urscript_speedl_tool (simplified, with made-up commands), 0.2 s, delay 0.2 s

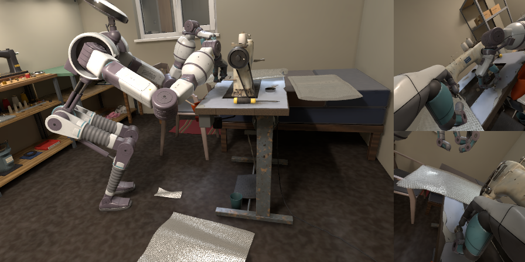R 116 338 1562, -2 100 9, 61 -6 79, 7, tips 25 38 133, 26 75 136, 9 55 79. L 92 184 1756, 26 94 -22, -72 34 61, 14, tips 24 -34 133, 26 -82 135, 8 -55 93. Base. Camera 1132, -3 39 92, 100 8 0

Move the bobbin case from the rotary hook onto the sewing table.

right: speedl(in_tool([0.000, 0.000, 0.005, 0.00, 0.00, 0.00]), a=5)
right: rq_move(255)
right: set_thumb([-0.003, -0.005, 0.000])
right: set_index([0.000, 0.005, 0.001])
right: set_middle([0.000, 0.000, 0.000])
left: speedl(in_tool([0.000, 0.000, 0.000, 0.00, 0.00, 0.00]), a=5)
left: rq_move(225)
left: set_thumb([0.000, 0.000, 0.000])
left: set_index([0.000, 0.000, 0.000])
left: set_middle([0.000, 0.000, 0.000])
set_base([0.000, 0.000, 0.00])
